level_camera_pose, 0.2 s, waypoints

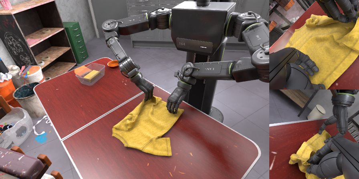R 12 587 700, -1 100 0, 86 0 -52, 0, tips 13 36 105, 19 43 106, 3 40 106, -10 38 102, -24 40 91. L 130 605 619, -1 100 0, 78 1 63, 26, tips 13 -20 105, 18 -58 105, 4 -59 105, -10 -59 102, -23 -61 92. Base. Camera 619, -6 60 80, 99 10 0
R503647425499600500586500448000t500500500i500500500m500500500r500500500l500500500 L533651405499600500578501563026t500500500i500500500m500500500r500500500l500500500 B500500500

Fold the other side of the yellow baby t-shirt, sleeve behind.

R502647425499600500586500448000t506538474i495476486m501487492 L533652405499600500578501563027t500501500i500499500l500499499
